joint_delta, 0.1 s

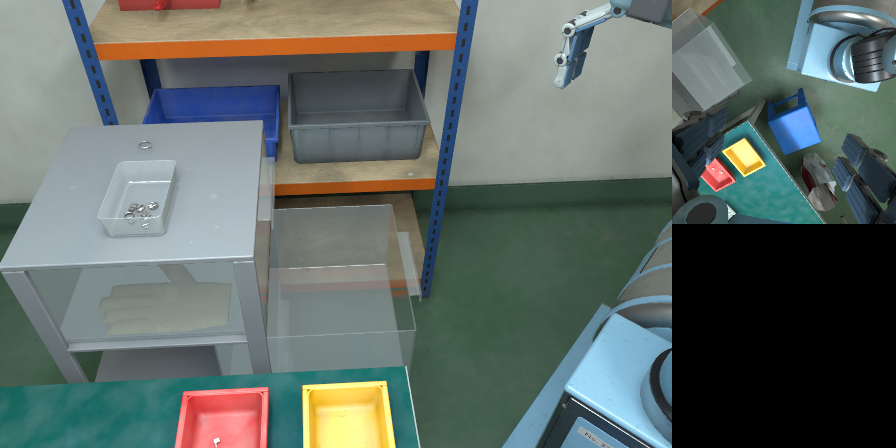R joints 59 -24 68 0 89 -59, 421 -268 1186, 0 0 -100, 0 100 0, 120. Camera 1043 -136 1513, -54 -49 -68, -67 75 -1

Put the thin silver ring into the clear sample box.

R505510510498495480460
